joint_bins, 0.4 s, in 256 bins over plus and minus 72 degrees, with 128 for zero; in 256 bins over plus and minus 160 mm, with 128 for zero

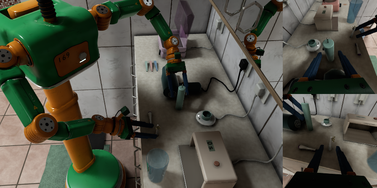R joints 54 14 -114 83 -37 -29 -72, 389 117 36, 53 72 -45, 81 -59 0, 42. L joints 66 89 -111 88 -5 28 -111, 373 324 81, 61 -46 -65, -60 -80 0, 56. Torso joints 891. Camera 718 -309 779, -47 53 -71, 75 66 -1

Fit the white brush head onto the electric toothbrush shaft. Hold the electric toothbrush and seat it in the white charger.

123 119 132 110 122 136 133 134 124 119 128 124 138 124 121 179 128
